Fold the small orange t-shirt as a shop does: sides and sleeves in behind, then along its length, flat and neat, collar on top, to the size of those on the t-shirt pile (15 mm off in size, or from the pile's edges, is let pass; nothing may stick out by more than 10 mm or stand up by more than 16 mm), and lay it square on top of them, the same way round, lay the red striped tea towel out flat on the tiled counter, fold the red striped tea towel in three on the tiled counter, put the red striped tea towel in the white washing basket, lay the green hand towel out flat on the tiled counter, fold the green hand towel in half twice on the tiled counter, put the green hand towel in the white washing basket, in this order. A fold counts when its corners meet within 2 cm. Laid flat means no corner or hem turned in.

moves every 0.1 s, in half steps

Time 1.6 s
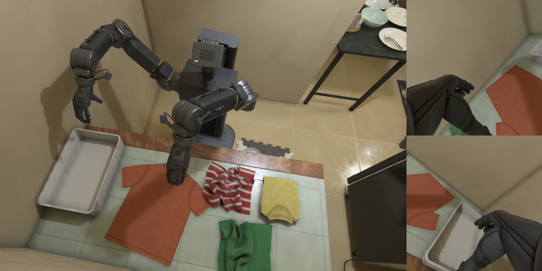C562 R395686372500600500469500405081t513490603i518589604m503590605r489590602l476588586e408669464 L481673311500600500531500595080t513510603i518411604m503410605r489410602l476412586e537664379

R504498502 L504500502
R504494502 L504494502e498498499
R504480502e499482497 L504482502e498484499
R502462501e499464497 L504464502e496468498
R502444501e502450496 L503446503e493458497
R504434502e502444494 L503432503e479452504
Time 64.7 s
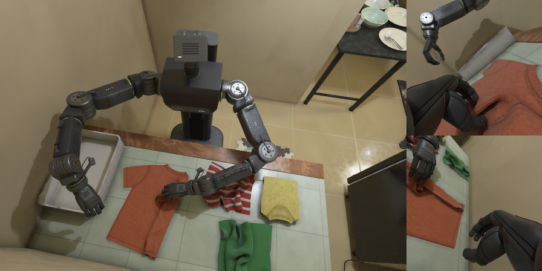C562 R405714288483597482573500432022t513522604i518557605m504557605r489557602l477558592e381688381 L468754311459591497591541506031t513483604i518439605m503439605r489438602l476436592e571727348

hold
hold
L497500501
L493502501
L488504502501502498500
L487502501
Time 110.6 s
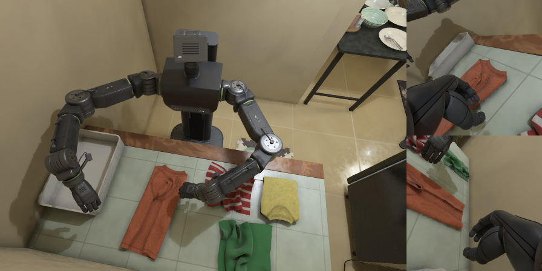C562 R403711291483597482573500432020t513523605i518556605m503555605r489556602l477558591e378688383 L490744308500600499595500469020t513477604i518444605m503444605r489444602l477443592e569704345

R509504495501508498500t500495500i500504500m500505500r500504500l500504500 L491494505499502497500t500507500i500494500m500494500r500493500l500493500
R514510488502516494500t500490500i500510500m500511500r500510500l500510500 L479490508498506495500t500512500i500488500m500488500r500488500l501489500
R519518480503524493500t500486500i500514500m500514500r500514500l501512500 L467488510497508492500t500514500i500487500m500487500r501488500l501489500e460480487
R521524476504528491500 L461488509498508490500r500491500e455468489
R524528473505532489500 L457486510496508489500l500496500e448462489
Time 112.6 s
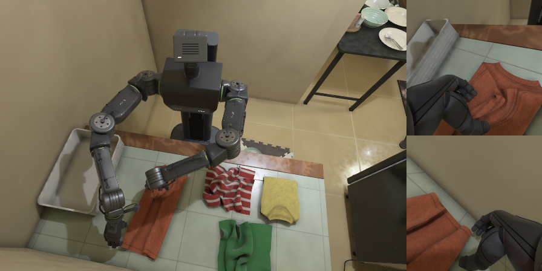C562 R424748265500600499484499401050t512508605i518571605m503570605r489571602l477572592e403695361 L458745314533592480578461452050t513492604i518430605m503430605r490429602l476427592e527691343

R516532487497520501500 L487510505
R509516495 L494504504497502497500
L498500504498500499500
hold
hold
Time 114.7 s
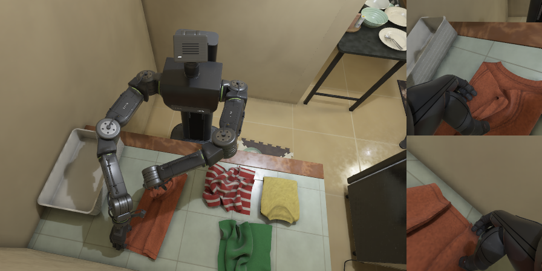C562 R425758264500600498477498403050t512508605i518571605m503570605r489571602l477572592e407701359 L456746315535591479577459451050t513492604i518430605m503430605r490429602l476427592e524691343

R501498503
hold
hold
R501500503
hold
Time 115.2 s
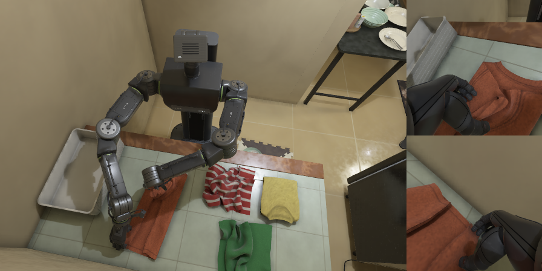C562 R425758264500600498477498403050t512508605i517571605m503570605r489571602l477572592e407701359 L456746315535591479577459451050t513492604i518430605m503430605r490429602l476427592e524692343

Rm500501500
hold
L503504503
R503500503t501500499 L503514503
L502522505
L502526505e496508498
Rt500499500 L505526504e500502500
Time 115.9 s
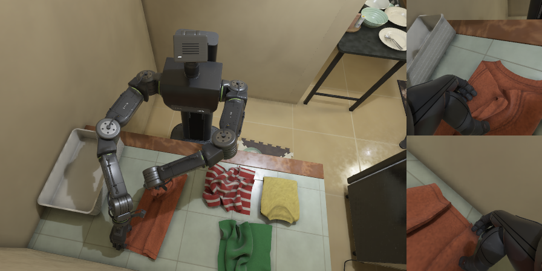C562 R425758264500600498477498403050t513508604i517571605m503571605r489571602l477572592e407701359 L456749315535591479577459451050t513492604i518430605m503430605r490429602l476427592e524693343

Ri501499499 L505524504
L506518502499500502500
Ri500499500 L506512502
L509504499
L515502496
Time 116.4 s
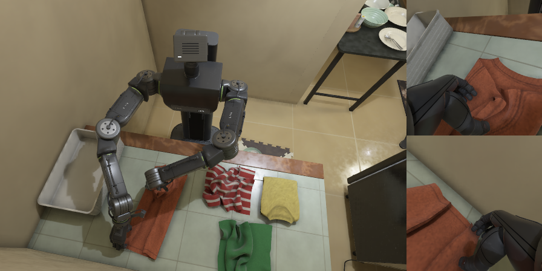C562 R425758264500600498477498403050t513508604i518570605m503571605r489571602l477572592e407701359 L457753315534591478577460451050t513492604i518430605m503430605r490429602l476427592e525693343

Rt500500501 L522500490e510498498
L528498486
L533498484
L535498485
L536498483
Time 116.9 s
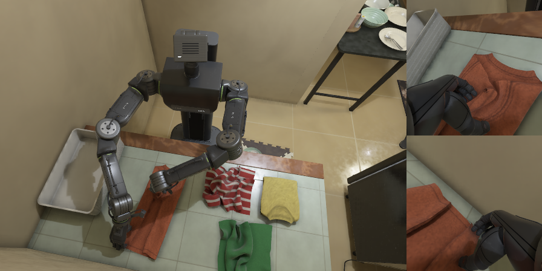C562 R425758264500600498477498403050t513508605i518570605m503571605r489571602l477572592e407701359 L462753312534591478578460452050t513492604i518430605m503430605r490429602l476427592e529693342

Ri500500501 L533498484
L532498486
L532498487
Rt500499500i500502500 L532498487
Rt500504499i500499499m500499500r500495500l500495500 L530498487
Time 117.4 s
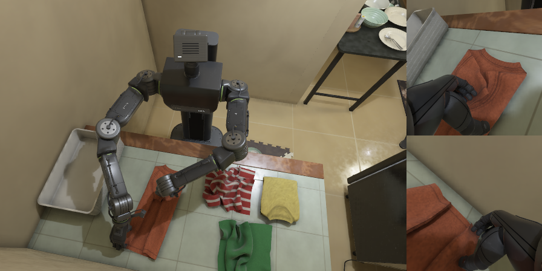C562 R425758264500600498477498403050t513508605i518570606m503571605r489571602l477572592e407701359 L469752309534592478578460451050t513492604i518430605m503430605r490429602l476427592e534693341

Rt501510499i500496499m500497500 L529496488
Rt501514498i500493499m500495499r500495500l500496500 L529494488
Rt500510499m500495500r500495500l500496500 L528492490501498503500e518498499
Rt500504500m500495500r500495500l500495500 L527490492504494506500e523494501
Ri500497500r500494500l500495500 L527486494505492509500
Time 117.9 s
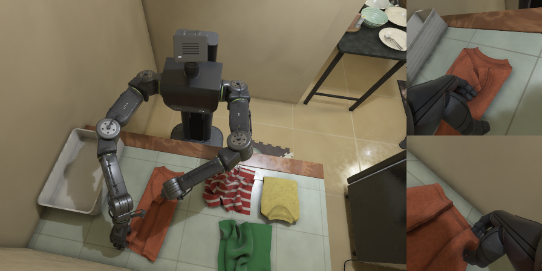C562 R425758264500600498477498403033t513520603i518565605m503565605r489564602l477565592e407701359 L474752306533592479578460452050t513492604i518430605m503430605r490429602l476427592e539692341

Rt500499500m500497500l500496500 L526482496506490511500
Rr500496500l500497500 L526478496507490514500e529492499
Rt500499500m500498500l500497500 L523476497507490514500e531486504
L520474498506492511500
Rt500498500 L520476500507492509500
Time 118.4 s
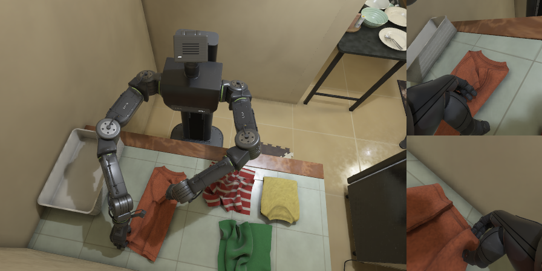C562 R425758264500600498477498403031t513519604i518563605m503562605r489557602l476559592e407701359 L479747305526596486585471456050t513492604i518430605m503430605r490429602l476427592e546690342

Rt500499501 L515482500
L509490499503496503500
Rt500499500
Rr500499500l500499500
L501498503
hold
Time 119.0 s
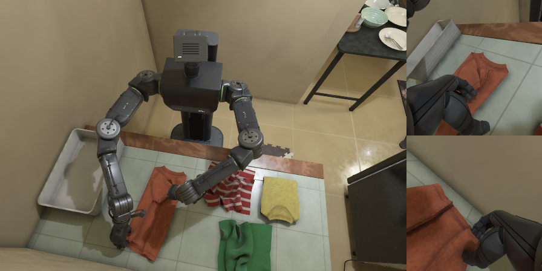C562 R425758264500600498477498403032t513518604i518563605m503561605r489557602l476558592e407701359 L481745305523597489587474458050t513492604i518430605m503430605r490429602l476427592e549689342

hold
Rt500496501i500503501m500503501r500505500l500505501
Rt500491501i500507501m500508501r500512500l501510501
Rt500489500i500509500m500511500r500514500l500515500
Rt500491500i500508500m500509500r500511500
Rt500493500i500506500m500507500l500506499
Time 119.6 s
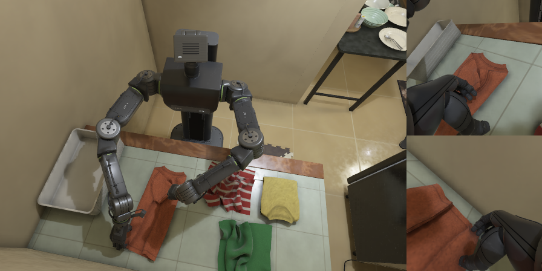C562 R425758264500600498477498403048t513509604i518570605m503570605r489569603l476572593e407701359 L481745305523597489587474458050t513492604i518430605m503430605r490429602l476427592e549689342

Ri500504500
Rt500496500
Ri500502499
Rt500502500i500501500m500501500r500498500l500498500
Rt500510500i500496500m500498500r500496500l500496500
Rt500515499i500493500m500496500
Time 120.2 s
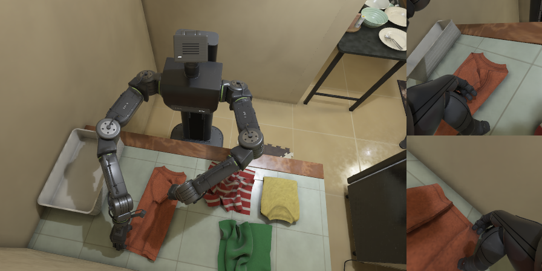C562 R425758264500600498477498403056t513505605i518575605m503574605r489572603l477573592e407701359 L481745305524597489587474458050t513492604i518430605m503430605r490429602l476427592e549689342

Rt501515499i500492500m500495500r500497500l500497500
Rt500509499i500493500m500494500r500495500l500495500
Rt500503500i500495500m500494500r500493500l500493500
Ri500496500m500495500r500493500l500493500
Rt500499500i500497500r500494499l500495500
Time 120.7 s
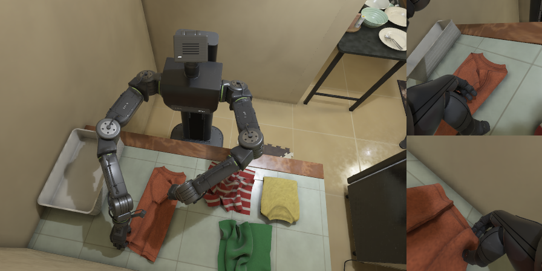C562 R425758264500600498477498403033t513520604i518565605m503565605r489562603l477564592e407701359 L481745305523597489587474458050t513492604i518430605m503430605r490429602l476427592e549689342

Rm500497500l500496500
Ri500498500r500497500
hold
Rl500499500
R501498503r500499500 L502498501499500502500
R501490503 L508492501500494504500
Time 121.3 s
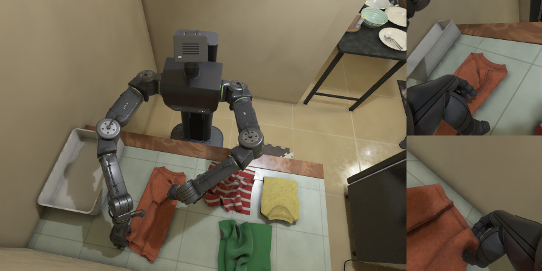C562 R425758264500600498477498403031t513519604i518563605m503562605r489557602l476559592e407701359 L481745305523597489587474458050t513492604i518430605m503430605r490429602l476427592e549689342

R501482503500498500500 L514484502501488507500
R501474503t500499500 L523476503502482510500
R501468503l501499500 L527472503502480512500
R501466503500502500500t499495500i500503500m500503500r500508500l501508500 L530470502503476514500
R503464503t499490500i500508500m500509500r500511500l500514500 L532470501503474514500
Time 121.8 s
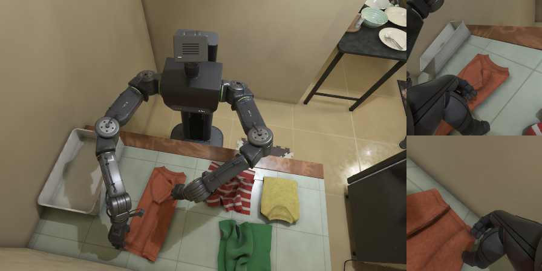C562 R425752264500600498477498403035t513516604i518564605m503564605r489562602l477564592e407699359 L486740305517598493594482470050t513492604i518430605m503430605r490429602l476427592e557688344

R507466503499504502500t500489500i500510500m500510500r501510500l500514499 L532468501504472515500
R512466503499506502500r500509500l500508499 L532466501504472515500e548490516
R517466501500508500500 L532466503504474515500e547488518
R522468501500508500500 L532468503503474514500
R524470499500508500500 L532470503503474514500
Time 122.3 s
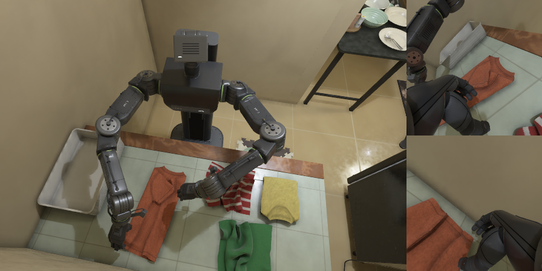C562 R428746263499600498473498404053t513506604i518573605m503572605r489573602l477575591e409695358 L491734305508600497599492487050t513492604i518430605m503430605r490429602l476427592e568686348

R526474500 L530472502503476512500
R526476500500506500500 L525474502503478512500
R522482501 L521476502502482510500
R514488502 L514484502
hold
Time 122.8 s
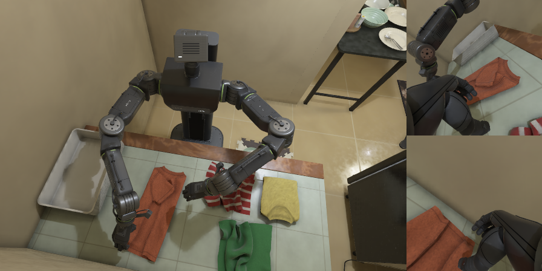C562 R433742263499600499470498405054t513506604i518573605m503572605r489573602l477575591e413694357 L497729305500600500600500503050t513492604i518430605m503430605r490429602l476427592e576685351

L501498503
hold
hold
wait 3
R497498503
L497498501
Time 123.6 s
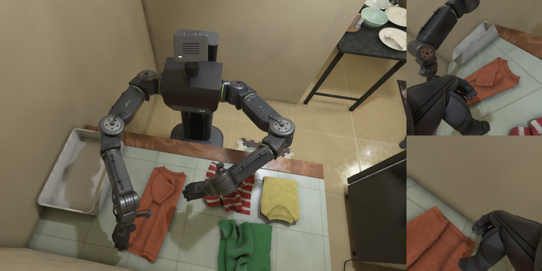C562 R433742263499600499470498405054t513506604i518573605m503572605r489573602l477575591e413694357 L497729305500600500600500503050t513492604i518430605m503430605r490429602l476427592e576685352

hold
hold
hold
R503504497t500505500i500497500m500497500r500497500l500496500
R508510491t500507500i500491500m500491500r500491500l500490500
